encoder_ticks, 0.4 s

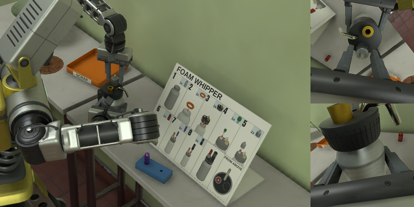R joints 102 15 -133 131 151 58 127, 354 99 107, 50 85 -19, 86 -51 0, 78. L joints 139 32 -119 112 129 -78 120, 364 112 214, 0 0 -100, -82 58 0, 35. Torso joints 425. Base. Camera -15 -1306 1262, 28 74 -62, 95 -31 5
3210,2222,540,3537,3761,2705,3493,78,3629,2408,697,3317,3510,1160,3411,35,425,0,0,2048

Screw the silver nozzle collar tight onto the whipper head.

3209,2222,540,3538,3760,2706,3494,70,3652,2397,670,3318,3529,1178,3510,35,425,0,0,2048
